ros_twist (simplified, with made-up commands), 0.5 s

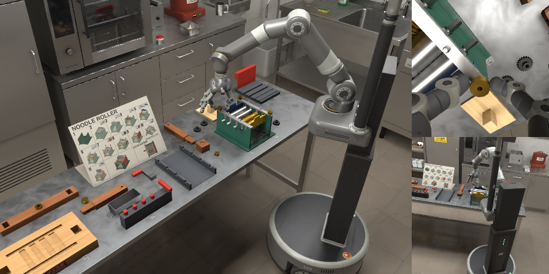R 629 119 1020, 0 0 -100, 90 43 0, 25, tips 0 -26 175, 30 95 176, 0 22 177, -30 100 175. Base. Camera 1 1775 2115, 32 -74 -59, -92 -40 1

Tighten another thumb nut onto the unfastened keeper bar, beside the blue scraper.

twist: {linear: {x: 0.003, y: -0.006, z: 0.001}, angular: {x: 0.00, y: 0.00, z: 1.13}}
gripper: {position: 0.030}
thumb: {thumb_x: 0.000, thumb_y: 0.000, thumb_z: 0.000}
index: {index_x: 0.000, index_y: 0.055, index_z: -0.034}
middle: {middle_x: 0.000, middle_y: 0.007, middle_z: 0.002}
ring: {ring_x: 0.000, ring_y: 0.043, ring_z: -0.029}
cmd_vel: {linear: {x: 0.000, y: 0.000}, angular: {z: 0.000}}
